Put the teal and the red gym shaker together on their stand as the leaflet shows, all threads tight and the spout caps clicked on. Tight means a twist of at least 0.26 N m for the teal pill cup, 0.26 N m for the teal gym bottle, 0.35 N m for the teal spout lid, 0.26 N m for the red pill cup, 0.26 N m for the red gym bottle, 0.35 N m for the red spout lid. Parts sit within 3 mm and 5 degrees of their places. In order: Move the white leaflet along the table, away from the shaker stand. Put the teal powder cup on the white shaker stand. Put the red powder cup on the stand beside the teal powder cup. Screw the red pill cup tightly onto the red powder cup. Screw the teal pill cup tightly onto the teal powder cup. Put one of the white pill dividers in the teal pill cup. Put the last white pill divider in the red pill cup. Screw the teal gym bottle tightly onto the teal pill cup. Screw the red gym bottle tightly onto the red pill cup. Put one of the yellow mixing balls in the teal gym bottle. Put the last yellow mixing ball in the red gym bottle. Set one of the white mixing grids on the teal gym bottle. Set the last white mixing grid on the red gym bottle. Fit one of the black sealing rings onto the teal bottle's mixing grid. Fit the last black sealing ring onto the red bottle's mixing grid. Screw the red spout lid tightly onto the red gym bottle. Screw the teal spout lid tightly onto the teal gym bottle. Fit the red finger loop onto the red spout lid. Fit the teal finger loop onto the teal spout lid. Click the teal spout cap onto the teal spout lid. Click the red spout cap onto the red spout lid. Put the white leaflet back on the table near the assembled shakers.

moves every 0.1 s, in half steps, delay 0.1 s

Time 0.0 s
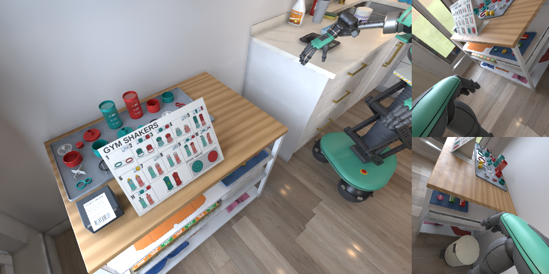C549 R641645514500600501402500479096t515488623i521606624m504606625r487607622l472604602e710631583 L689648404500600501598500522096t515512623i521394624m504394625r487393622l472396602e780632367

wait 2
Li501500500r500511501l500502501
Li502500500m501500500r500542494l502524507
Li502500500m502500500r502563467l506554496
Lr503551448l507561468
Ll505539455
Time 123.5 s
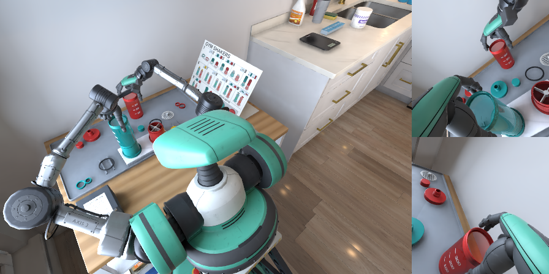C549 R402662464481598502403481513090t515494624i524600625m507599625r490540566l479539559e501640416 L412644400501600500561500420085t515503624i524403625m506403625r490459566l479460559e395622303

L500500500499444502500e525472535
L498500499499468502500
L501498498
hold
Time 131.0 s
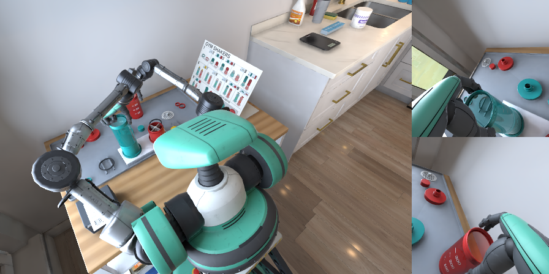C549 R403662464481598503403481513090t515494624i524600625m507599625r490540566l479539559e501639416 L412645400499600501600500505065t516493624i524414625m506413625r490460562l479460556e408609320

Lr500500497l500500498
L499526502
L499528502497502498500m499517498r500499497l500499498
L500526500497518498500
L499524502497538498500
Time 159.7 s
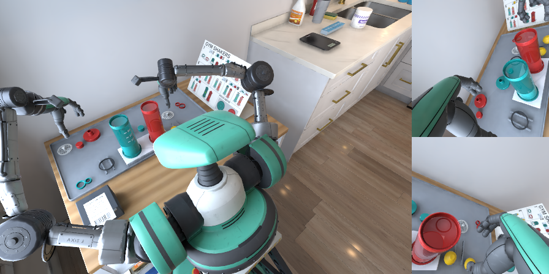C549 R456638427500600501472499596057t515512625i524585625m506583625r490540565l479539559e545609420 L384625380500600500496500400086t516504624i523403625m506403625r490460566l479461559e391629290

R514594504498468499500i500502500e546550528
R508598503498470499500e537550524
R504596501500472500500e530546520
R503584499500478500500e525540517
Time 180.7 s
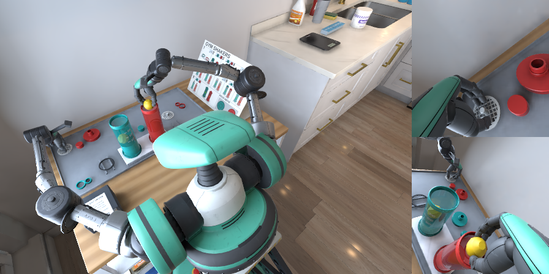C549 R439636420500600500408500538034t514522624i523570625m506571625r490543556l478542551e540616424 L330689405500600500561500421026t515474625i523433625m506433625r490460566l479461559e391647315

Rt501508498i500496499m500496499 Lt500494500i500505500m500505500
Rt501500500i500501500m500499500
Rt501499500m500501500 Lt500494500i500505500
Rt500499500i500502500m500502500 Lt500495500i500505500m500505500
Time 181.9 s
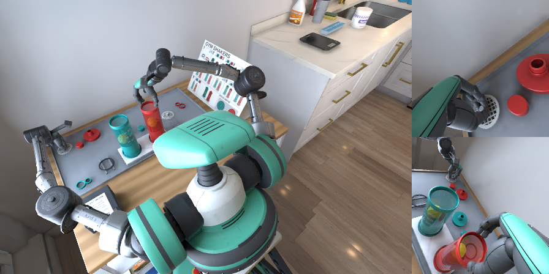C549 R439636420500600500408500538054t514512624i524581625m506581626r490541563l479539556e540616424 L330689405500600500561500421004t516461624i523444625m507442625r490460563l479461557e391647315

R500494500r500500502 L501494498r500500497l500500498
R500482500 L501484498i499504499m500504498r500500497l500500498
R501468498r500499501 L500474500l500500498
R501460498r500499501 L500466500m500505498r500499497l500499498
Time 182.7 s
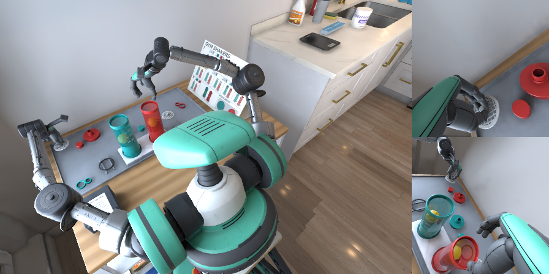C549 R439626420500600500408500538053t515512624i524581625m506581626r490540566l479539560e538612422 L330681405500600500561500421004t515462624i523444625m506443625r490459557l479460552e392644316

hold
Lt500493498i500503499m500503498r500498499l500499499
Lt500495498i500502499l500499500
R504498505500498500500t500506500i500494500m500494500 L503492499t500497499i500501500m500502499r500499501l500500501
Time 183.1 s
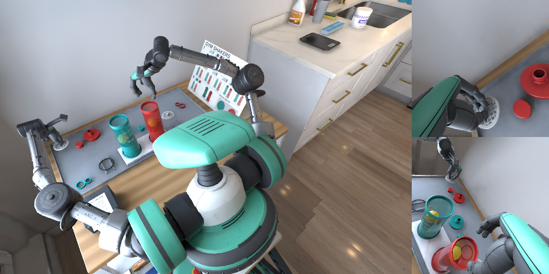C549 R438626420500600500408500538053t515512624i524581625m506581626r490540566l479539560e538612422 L330680405500600500561500421004t515462624i524444625m506443625r490458557l478459551e392644316

R505500515500496500500t500512500i500489500m500488500 L511484498r500501503l501501502
R507504533500488500500t500512500i500488500m500488500 L526470498499502502500t500495498i499502499m500503498l501501502
R510510550500476500500t500501500i500499500m500499499 L540452498499504502500m500504498r500500501
R514522562500466500500t500505499i500498500m500497499r500500499l500501499 L553438496500506500500
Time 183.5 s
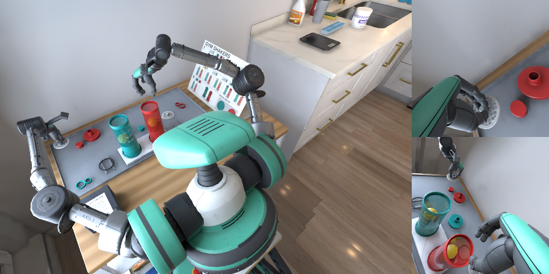C549 R439626425500600500405500532031t515523624i524570625m506570626r490540566l479539560e538614423 L333676404500600500561500420004t515462624i524444625m506442625r490458559l479459553e391643314

R515538568500458500500t500502500i500497500m500497500r500501500l500501500 L564428497502506501500t500492498i499504499r500500499l500500499
R515554565500454500500r500501500 L573424495502508501500t500490497m500505498r500499498e499470466
R514566559500456500500t500499500i500499500m499500500r500500501 L575424495500508500500i499505498l500499498e501470477
R511574553500458500500t500505499i500498499m500498499r500500499l500500499e501546517 L577426493500508500500r500499498e502472482
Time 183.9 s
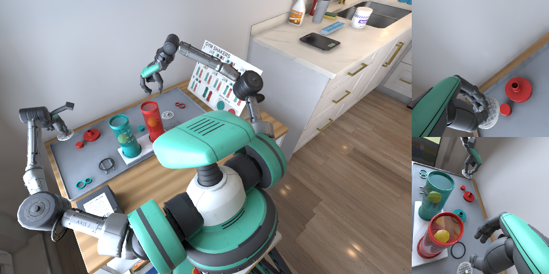C549 R442634438500600500400500505028t515525624i524568625m506568625r490541566l479539559e540623428 L345662404498600501557502418004t515462624i523444625m506442625r490458558l478459552e390637306

R509580549500458500500t499500500i500499500m500499500r500499500l500499500e496544514 L578428494500510500500e503470485
R509582544499458502500t500504500i500498500m500497500r500500499l500500499e492544512 L580426495500510500500
R510586543499460502500t501507499i500496500m500496499r500500497l500500498 L581428494500508500500
R510586543500460500500t500500501i500501500m500501500r500500501l500500501 L583432495500508500500
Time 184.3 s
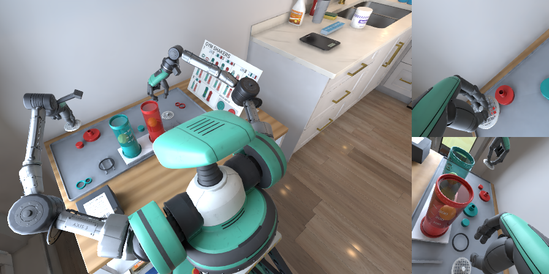C549 R445654450500600500405500470023t515527624i524566625m506566625r490540565l479539559e539634431 L364645402497600502551503414003t515462624i523445625m506442625r490457556l478458551e391631303

R510586540500460500500t500497501r500500501 L585438494500508500500
R506580535500462500500 L588446493500510500500
R507570529500470500500t500498500 L594454492500510500500
R506554520500480500500 L598466493500510500500
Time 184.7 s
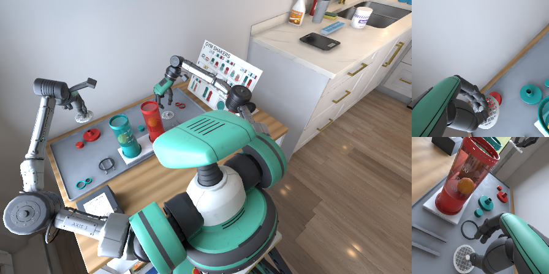C549 R446672459500600499417500444026t515527625i524567625m506567625r490540566l478539560e533643432 L383632401496600503546504411003t515462624i523445625m506442625r490457556l478458551e393626302

R503534514501490498500 L603478493502508501500
R502516508503496499500 L596492492500508500500e507484500
R501506503 L582500492500506500500e507486497
R500500500500500500500e503494499 L563504496500504500500
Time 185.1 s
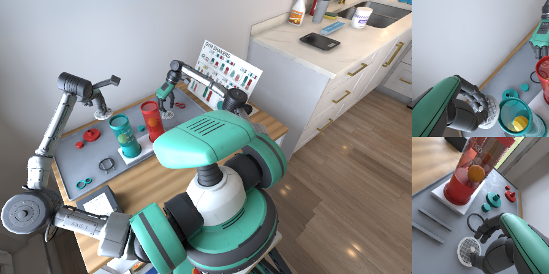C549 R447679461500600500421500439026t515526624i524568625m506567625r490540566l478539560e529647431 L404629399496600503540505409003t515462624i523445625m506442625r490457556l478458551e394622302

L543504497
L524502497
R501502498 L508502498
L502500501499502497500
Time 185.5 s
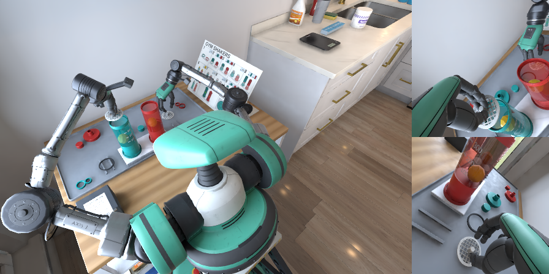C549 R447679461500600500421500439026t515526624i524568625m506567625r490540566l478539560e529646431 L412629398495600504539505408003t515462624i523445625m506442625r490457556l478458551e395621302

L500500500
L500500500500500500500
L501500498498500499500
R497498501 L504506501496500495500i499504499m500506497
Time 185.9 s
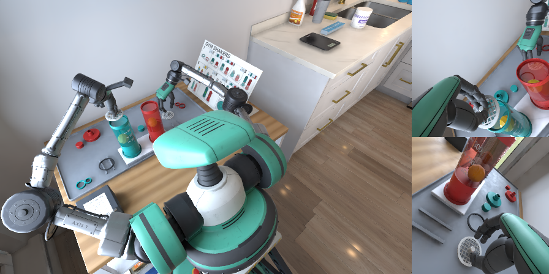C549 R447679461500600500421500439026t515526624i524568625m506567625r490540566l478539560e529646431 L412630399496600503539505408003t515462624i523445625m506442625r490457556l478458551e395621302

R494502501 L505512503493500493500
R492510502 L503518502488500492500
R492520502 L502518501487500494500
R494524501 L499518502489500495500
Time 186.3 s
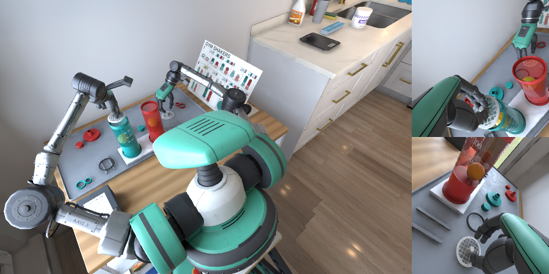C549 R446681462500600500421500439026t515526624i524568625m506567625r490540566l478539560e528646431 L413633399501600497539496408004t515462624i523445625m507442625r490457556l478458551e395621304

R497524501 L499514502
R497522501 L500510500498500499500t501492498
R500516500 L500506500
R501510498 L501504503
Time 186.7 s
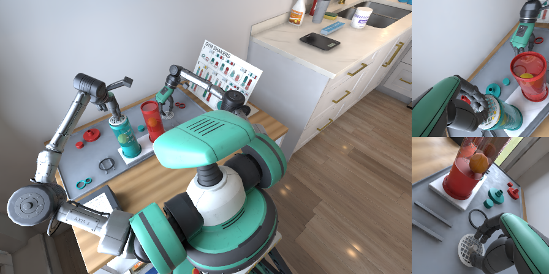C549 R445686462500600500421500439026t515526624i524568625m506567625r490540566l478539560e527649431 L413636399503600493538492408004t515462624i523445625m507443625r490457556l478458551e395622306

R501506498 L499502504t500492498i500503499m499504498
L499502504502500501500t500494498i500502499
L499502502503500502500
L501504498508500503500t500496499m500503499r500500501l500501501
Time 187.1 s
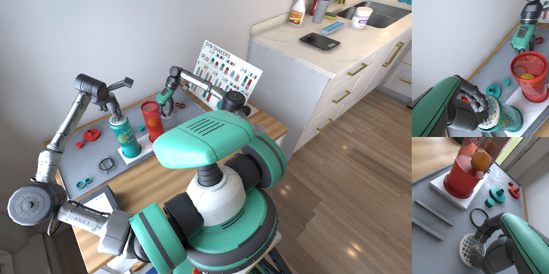C549 R445687462500600500421500439026t515526624i524568625m506567625r490540566l478539560e527650431 L413637400503600493538493408004t515462624i524445625m506443624r490457556l478458551e395622306

L502506497511500505500r500501501
L502506494513500506500t500494498m500504499
L502506494511500505500
R500500500 L503506495509500504500m500503499
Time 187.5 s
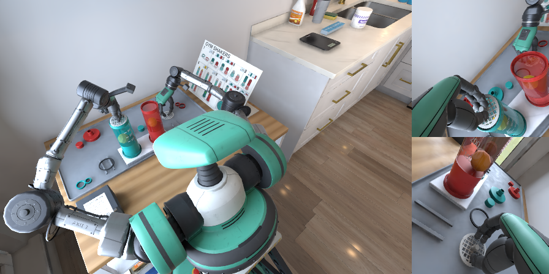C549 R445687462500600500421500439026t515526624i524568625m506567625r490540566l478539560e527650431 L413638399499600502538502408004t515463624i524445625m506443625r490458557l478459552e394624303

L503504495506500502500t500495499i499501500
L502502497t500495498l501500501
Lr500500501
hold
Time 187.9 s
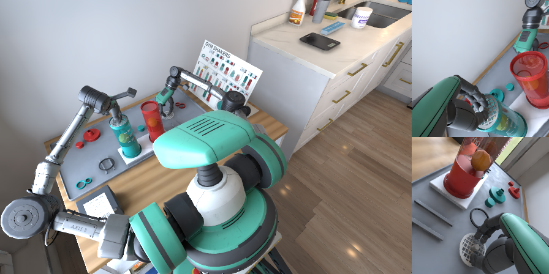C549 R445687462500600500421500439026t515526624i524568625m506567625r490540566l478539560e527650431 L413639399498600505538506408004t515462624i523444625m506443625r490458557l478459552e393626300

Lt500495499i500503499
Lt500493498i499504499m500505498r500500499
Rt500502500 Ll500500499
Rt500505500i500496500m500496500 Lt500497499i500501499m500502499
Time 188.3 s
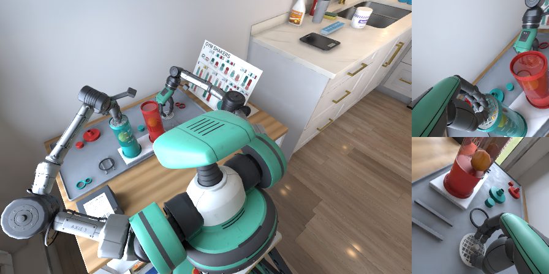C549 R445687462500600500421500439026t515526624i524568625m506567625r490540566l478539560e527650431 L413639399498600505538505408004t515462624i524444625m506443625r490458558l479459553e393626300

Rt500505500 L500498500502500501500t500501500i500499500m500499500r500500501l500500501
Rt500505500i500496500m500496500 Lt500501500i500498500m500498500r500500501l500500501
Rt500504500i500496500m500496500 Lt500502500i500498500m500498500
Rt500504500i500496500m500496500 Lt500502500i500497500m500498500
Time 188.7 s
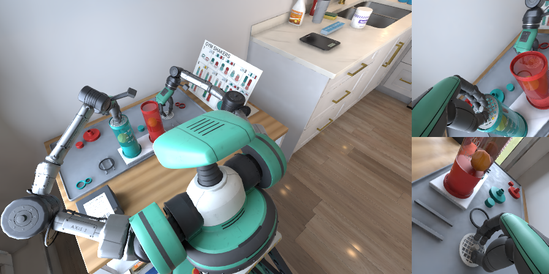C549 R445687462500600500421500439016t515532624i524563625m506563625r490540566l478539560e527650431 L413639399498600506538506408007t515464624i523443625m506441625r490458558l478459553e393626300

Rt500504500i500496500m500495500 Lt500504500i500496500m500496500
Rt500504500i500496500m500496500 Lt500506500i500493500m500495500r500501503l500500502
Rt500502499i500499500m500499500 L501500498t500506500r500502503l500500503
Rt500506498i499497499m500498499r500500499l501500498 Lm500497500r500503504l501502505
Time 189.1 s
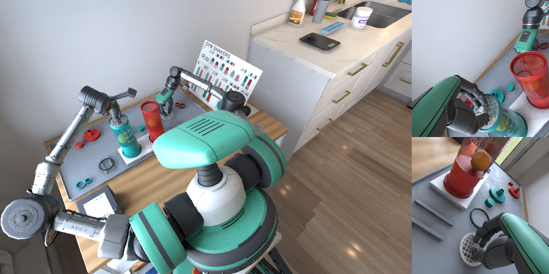C549 R445687462500600500421500439007t515536625i524558625m506558625r490540566l478539560e527650431 L413639399498600506538506408017t515469624i523437625m506436625r490459560l478459554e393626300

Rt500509497i499497499m500497498r500500497 Lr500502503l501502503
R500492500t500505499m500497499l501500497 L500490500r500500502l501501503
R500482500t500505499m500497499r500500497l501500497 L500478500r500500502
R501472498t500502499r500500497 L501470498
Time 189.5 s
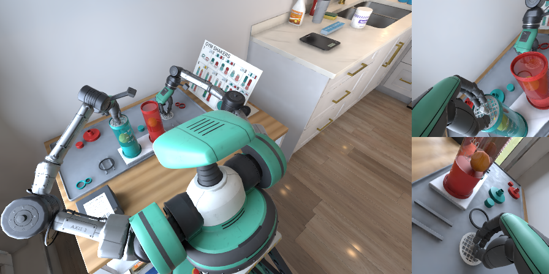C549 R445687462500600500421500439002t515540623i523557625m506557624r490540563l479539558e527650431 L413638399498600506538506408022t515471624i524435625m506434625r490461563l479461558e393626300

R501464498t500503499i500499500m500498500r500500497l500500498 L501466498r500499502l500500501e508482506
R500466500t500495502i501503501m500502501r500500499l500500499 L500468500e508482506
R500480500t500496502i501502501m500502501r500500505l500500504 L500480500
R500492500t500495502i501500501r500500503l500500502
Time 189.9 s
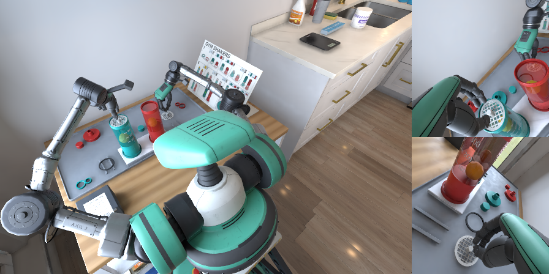C549 R445680462500600500421500439000t515541623i523557625m506555624r491540561l479539555e526647431 L413631399498600506538506408022t515471624i524435625m506434625r490460566l479461560e394622301

Rl500500502
Rt500496500i500501500m500502500r500500502l500500502
Rt500491500i500508500m500508501l500500502
Rt500489500i500511500m500511501
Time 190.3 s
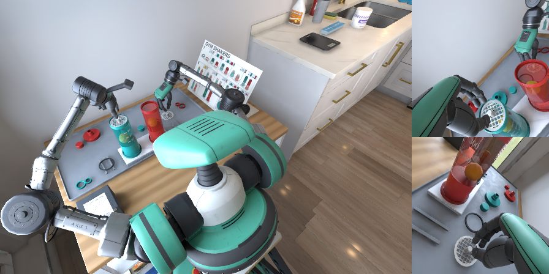C549 R445679462500600500421500439006t515536624i524557625m506557625r491540565l479539559e526646430 L413631399498600506538506408022t515471624i524435625m506434625r490460566l479461560e394622302

Rm500508500
hold
hold
hold
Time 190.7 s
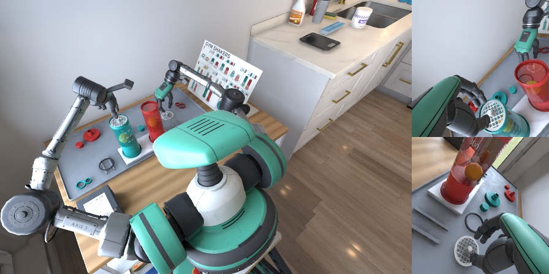C549 R445679462500600500421500439025t515527624i524567626m506567625r491540566l479539560e526646430 L413631399498600506538506408022t515471624i524435625m506434625r490460566l479461560e394622302

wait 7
R498508499
R499516497
R499520497
R501522498
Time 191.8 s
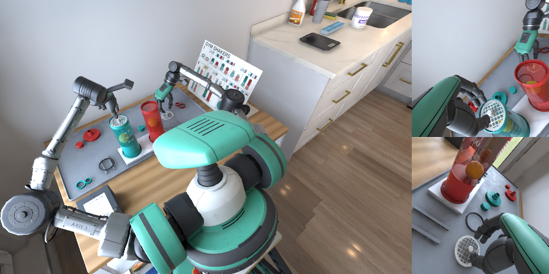C549 R445681462500600500421500439026t515526625i524567626m506567625r491540566l479539560e526647431 L413631399498600506538506408022t515471624i524435625m506434625r490460566l479461560e394622302

R499522497
R498518499
R500514500
R500510500
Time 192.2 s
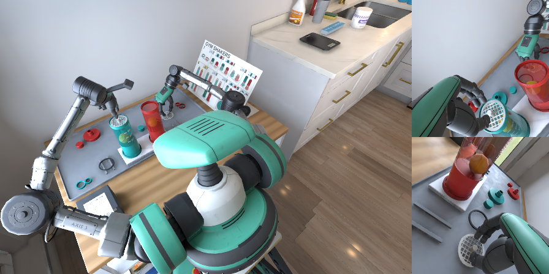C549 R445685462500600500421500439026t515526625i524567626m506567625r491540566l479539560e527650431 L413631399498600506538506408022t515471624i524435625m506434625r490460566l479461560e394622302

hold
hold
hold
R501500498t500506500i500494500m500495500
hold
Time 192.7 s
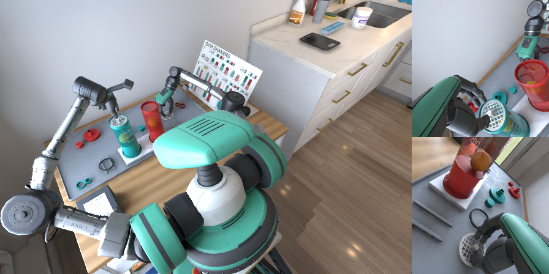C549 R445687462500600500421500439025t515526625i524567626m506567625r491540566l479539560e527650431 L413631399498600506538506408022t515471624i524435625m506434625r490460566l479461560e394622302

Rt500506500i500494500m500495500
R500500500t500505500i500494500m500495500
Rt500505500i500495500m500495500
Rt500502500i500498500m500498500
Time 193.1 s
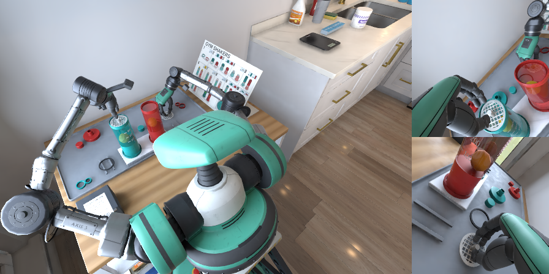C549 R445688462500600500421500439011t515534625i524559626m506560625r491540566l479539560e527650431 L413631399498600506538506408022t515471624i524435625m506434625r490460566l479461560e394622302

Rt500505498i499496499m500498499r499500499l500500499
Rt500509497i499494498m500496498r500500497l500500498
Rt501512496i499493498m500495498l501500497
Rt501509497i499495498r500500497
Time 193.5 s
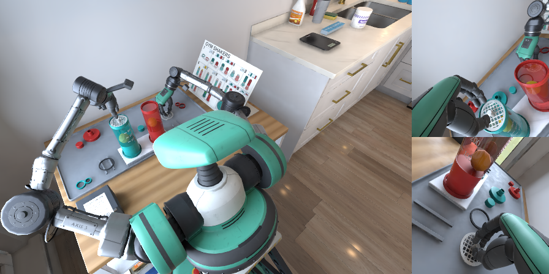C549 R445688462500600500421500439005t515537624i524556625m506558625r490540565l479539559e527650431 L413631399498600506538506408022t515471624i524435625m506434625r490460566l479461560e394622302

Rr500500497l501501497
Rr500500497
Rt501508498r500500497l500500498
Rr500500497l500500498
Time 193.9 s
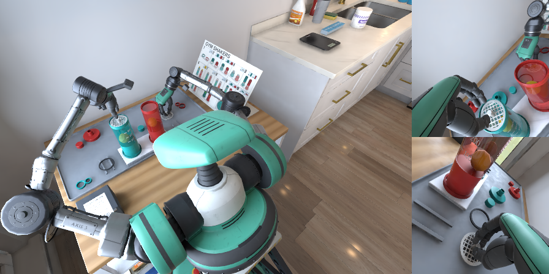C549 R445688462500600500421500439004t515538624i524556625m507557625r491540561l479540555e527650431 L413631399498600506538506408022t515471624i524435625m506434625r490460566l479461560e394622302

hold
Rr500501498l500501498
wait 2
Rt501507498i499496499r499501499l500501499
hold
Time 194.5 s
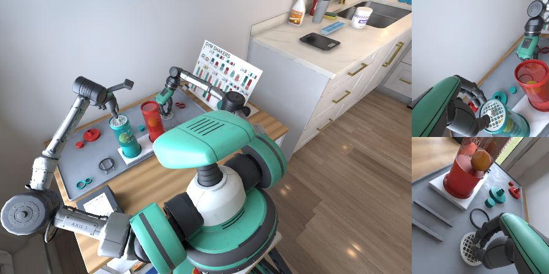C549 R445688462500600500421500439004t515538624i524556625m507557625r491541558l479540552e527650431 L413631399498600506538506408022t515471624i524435625m506434625r490460566l479461560e394622302

R500494500
R500484500r500501499
R501474498t501506498i499497499m499497499r500502499
R501466498
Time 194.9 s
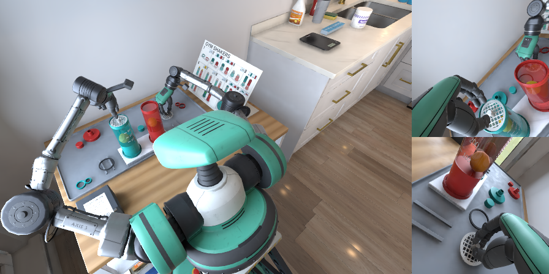C549 R445687462500600500421500439004t515538624i524556625m507557625r490541557l478541552e527650431 L413631399498600506538506408022t515471624i524435625m506434625r490460566l479461560e394622302

R500466500r500501500
R500472500t501505498r500500501
R500482500t501506498
hold
